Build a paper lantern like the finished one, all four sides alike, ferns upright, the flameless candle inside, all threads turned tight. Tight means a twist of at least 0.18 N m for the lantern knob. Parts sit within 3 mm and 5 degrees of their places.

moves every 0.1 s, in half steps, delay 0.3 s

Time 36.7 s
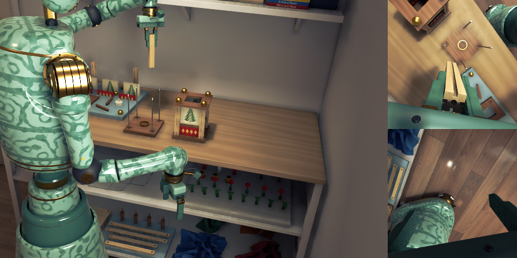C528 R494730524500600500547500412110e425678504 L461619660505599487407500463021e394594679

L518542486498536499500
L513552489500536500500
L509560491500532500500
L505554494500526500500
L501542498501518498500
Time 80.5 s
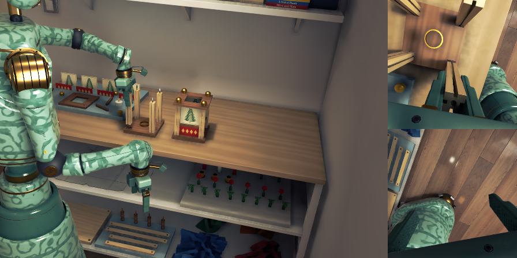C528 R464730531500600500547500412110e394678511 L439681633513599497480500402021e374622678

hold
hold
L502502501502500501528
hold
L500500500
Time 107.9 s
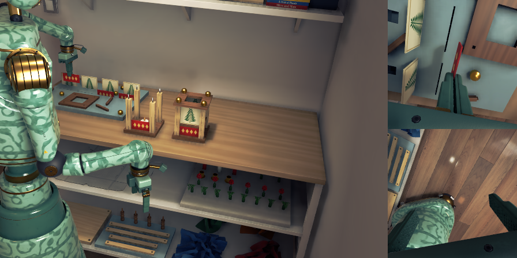C528 R464730531500600500547500412110e394678511 L351682723500600500477500403001e298598685

L588472443
L588472443500498497500
L590472441e557522517
L588472443498500499500
L591472443498500499500
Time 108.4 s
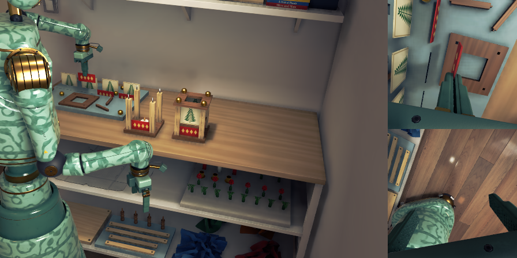C528 R464730531500600500547500412110e394678511 L376675708502600500478500402001e309605689

L588474443498498499500
L588472443500498497500
L587472442
L588472440500500497500
L588472443
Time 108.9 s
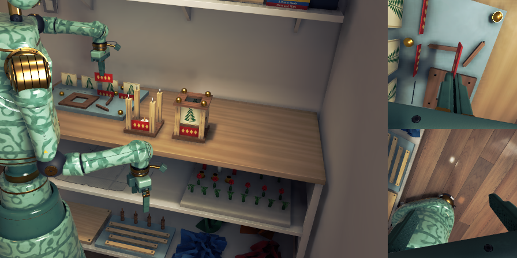C528 R464730531500600500547500412110e394678511 L401667692503600500479500402001e330611692

L590472441
L588472443500498497500
L588470443
L588470443
L586474444500500497500
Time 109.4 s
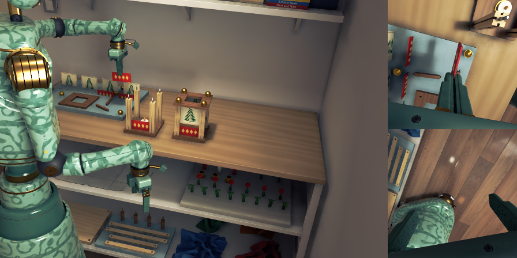C528 R464730531500600500547500412110e394678511 L426660676504600499479500402001e356611689

L580478447
L567496455500498497500
L549516466
L527530483500500497500
L511532495
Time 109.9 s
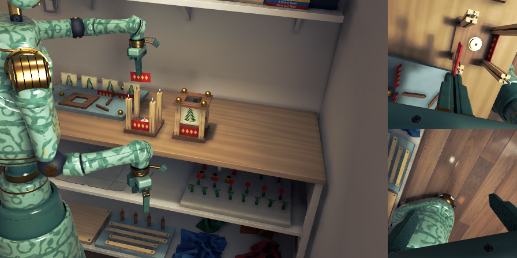C528 R464730531500600500547500412110e394678511 L448654662505600499480500402001e376608680

L503520500
hold
hold
hold
L497508500
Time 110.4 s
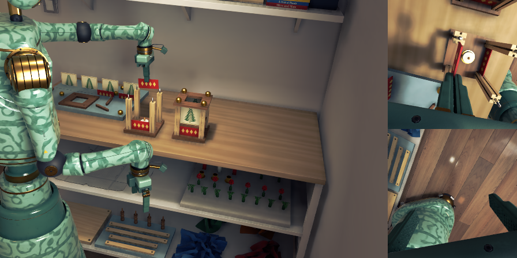C528 R464730531500600500547500412110e394678511 L456660658507600499481500402001e382611675

L497514500
L497512500
L497510500
L496508499
L496508499
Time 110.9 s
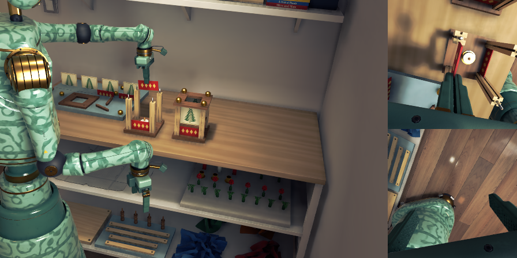C528 R464730531499600500547500412110e394678511 L456662658507600499481500402001e382613675

L498510499
L500510500
hold
L498500499
hold
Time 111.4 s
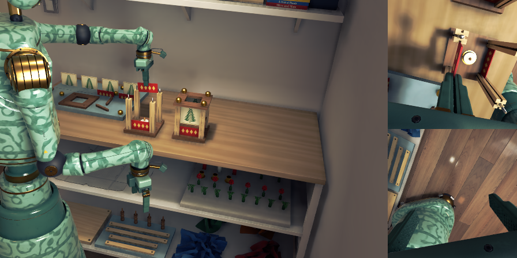C528 R464730531500600500547500412110e394678511 L455665658507600499481500402001e381614675

hold
L501504498501500506500
L503512500502500511500
L503522500500500510500
L503532500501500506500
L500552500
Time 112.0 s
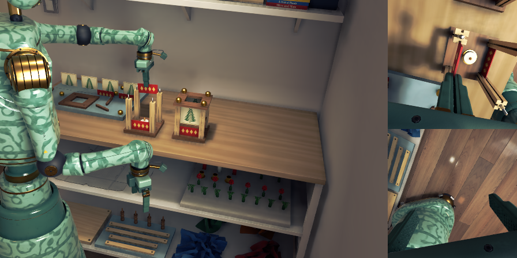C528 R464730531500600500547500412110e394678511 L455666658504600499481500402001e382614674

L501568498
L501574498500500500500
L500576500
L500572500
L500564500
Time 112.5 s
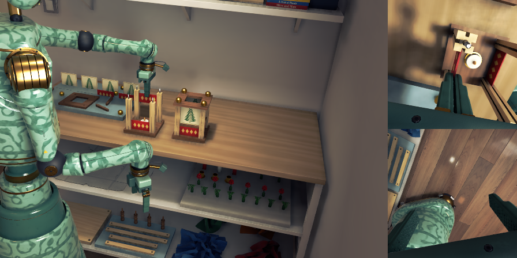C528 R464730531500600500547500412110e394678511 L456682658499600500481500402001e385622669

L500548500
L498532499
L498520499
L500514500
hold
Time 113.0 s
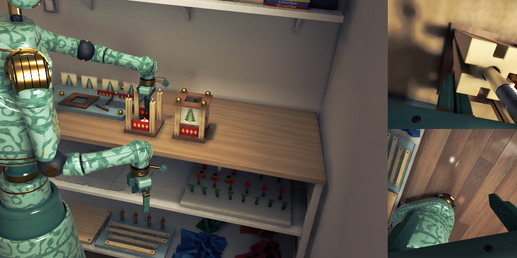C528 R464730531500600500547500412110e394678511 L456697658499600500481500402001e385629665

hold
L500502500500500500529
hold
hold
hold
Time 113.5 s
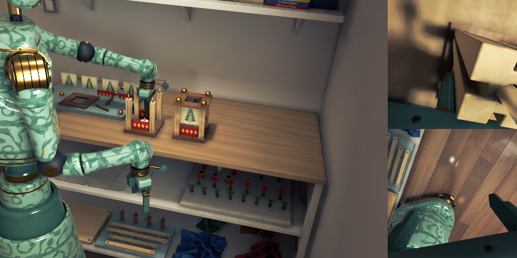C528 R464730531500600500547500412110e394678511 L456699658500600500481500402009e385631664

L498494499
L498476499
L500454500
L500434500
L497420500
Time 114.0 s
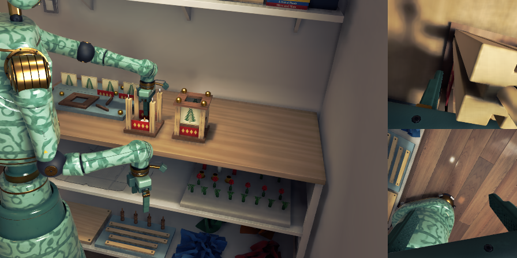C528 R464730531499600500547500412110e394678511 L456698658500600500481500402030e385630665

L497416500
L499422504
L501448516
L500478530
L494502552500502500500
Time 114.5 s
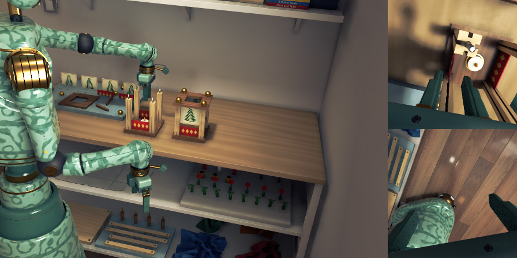C528 R464730531500600500547500412110e394678511 L456677658500600500481500402030e385620670

L486516574
L470524585
L455528589
L441526588500502500500e445506539
L430524583
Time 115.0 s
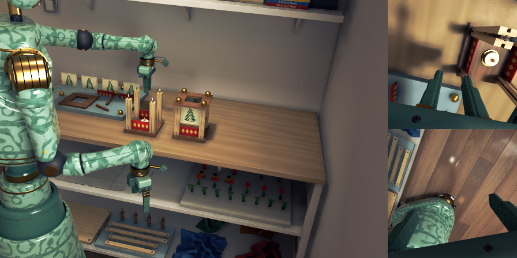C528 R464730531499600500547500412110e394678511 L453678674500600500480500402030e380620674

L423522575
L418520569501502498500
L414520564
L410518559
L409518557
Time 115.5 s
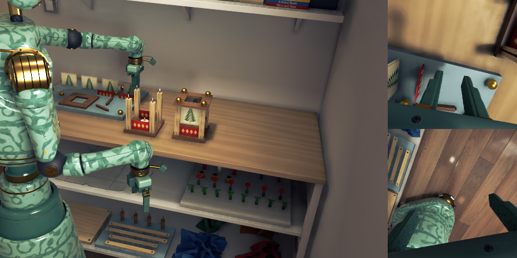C528 R464730531499600500547500412110e395678511 L433685696500600500478500402030e362622684

L406516555500502500500
L407516553
L408516552
L417514546
L431516537
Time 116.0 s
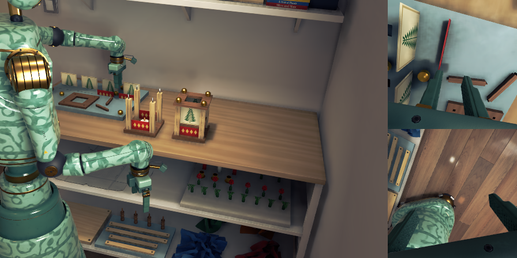C528 R464730531499600500547500412110e395678511 L407690712501600500477500403030e339622690

L456522523502502501500
L479526512
L492518504
hold
hold
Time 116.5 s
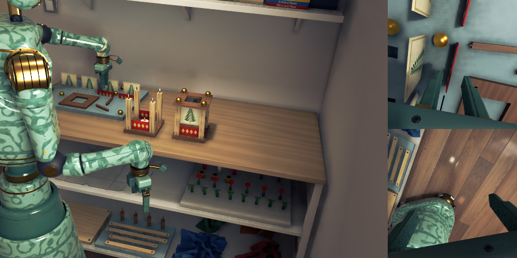C528 R464730531500600500547500412110e395678511 L392695721500600500476500403030e329621690

L501514498499500502500
L501528498
L501530498
L501524498
L500512500500500500500
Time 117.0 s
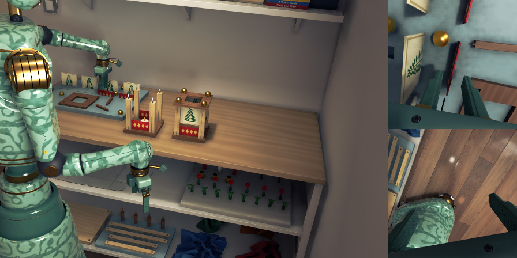C528 R464730531500600500547500412110e395678511 L392698720499600500476500403030e330622690

hold
hold
L498498499500500500470
hold
hold
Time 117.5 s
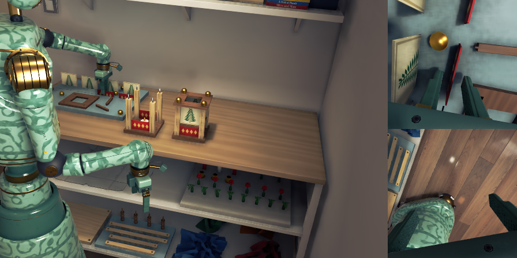C528 R464730531500600500547500412110e394678511 L392703720499600500476499403030e331624689

L500500500
L500496500
L500482500
L498462499
L500444497500504500500
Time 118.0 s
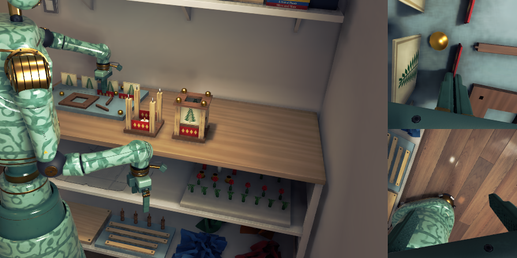C528 R464730531500600500547500412110e395678511 L392703720499600500476499403001e331624689

L502434497498512499500
L507428490498522499500
L512422479500530500500
L518428469501534498500
L526440457500534497500e504478505
